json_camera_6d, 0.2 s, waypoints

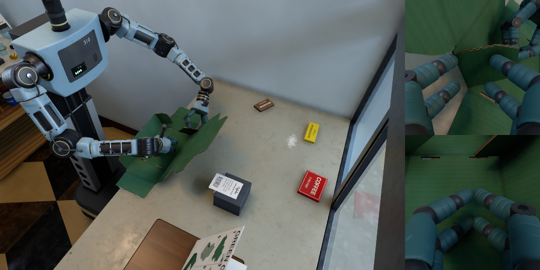R -145 37 1325, 33 -3 94, 90 33 -30, 0, tips 19 -6 130, 19 7 130, -19 7 129, -19 -6 129. L -41 -30 1360, -28 94 -18, -90 -33 -27, 34, tips 18 27 129, 19 -24 129, -19 -23 129, -19 23 129. Base. Camera 1024, 0 -68 -73
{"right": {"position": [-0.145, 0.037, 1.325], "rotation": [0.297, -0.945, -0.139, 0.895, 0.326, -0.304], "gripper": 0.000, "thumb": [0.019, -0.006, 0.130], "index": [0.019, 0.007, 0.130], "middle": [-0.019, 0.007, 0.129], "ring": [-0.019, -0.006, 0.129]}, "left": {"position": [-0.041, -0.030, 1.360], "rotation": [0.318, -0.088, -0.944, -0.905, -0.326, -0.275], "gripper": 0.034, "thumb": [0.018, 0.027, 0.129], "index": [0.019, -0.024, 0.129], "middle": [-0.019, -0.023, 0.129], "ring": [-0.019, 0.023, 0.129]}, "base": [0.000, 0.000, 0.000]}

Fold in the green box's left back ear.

{"right": {"position": [-0.146, 0.043, 1.332], "rotation": [0.300, -0.944, -0.135, 0.896, 0.327, -0.300], "gripper": 0.000, "thumb": [0.019, -0.005, 0.129], "index": [0.019, 0.003, 0.129], "middle": [-0.019, 0.005, 0.129], "ring": [-0.019, -0.005, 0.129]}, "left": {"position": [-0.042, -0.020, 1.356], "rotation": [0.326, -0.127, -0.937, -0.904, -0.333, -0.269], "gripper": 0.044, "thumb": [0.018, 0.030, 0.131], "index": [0.019, -0.030, 0.131], "middle": [-0.019, -0.029, 0.131], "ring": [-0.019, 0.029, 0.131]}, "base": [-0.001, 0.000, 0.000]}
